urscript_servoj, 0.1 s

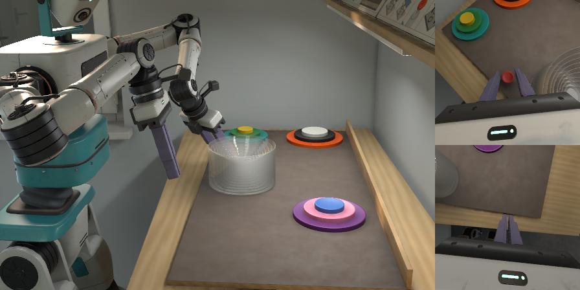R joints 91 63 -69 133 -88 100 -111, 375 -240 171, 25 0 -97, 1 -100 0, 5. L joints 106 33 -119 124 -112 92 -37, 433 234 55, 35 43 -83, 78 -63 0, 44. Torso joints 384. Base. Camera 597 -1339 603, -11 94 -32, 99 11 -2
servoj([1.5915, 1.1058, -1.2130, 2.3295, -1.5387, 1.7469, -1.9409]) # right
rq_move(244) # right
servoj([1.8495, 0.5761, -2.0834, 2.1715, -1.9517, 1.6112, -0.6407]) # left
rq_move(168) # left
set_torso([0.384])
set_base([0.000, 0.000, 0.0000])

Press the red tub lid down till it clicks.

servoj([1.5918, 1.1051, -1.2129, 2.3300, -1.5385, 1.7474, -1.9398]) # right
rq_move(240) # right
servoj([1.8597, 0.6017, -2.0693, 2.1688, -1.9253, 1.5953, -0.6753]) # left
rq_move(154) # left
set_base([0.000, 0.000, -0.0003])
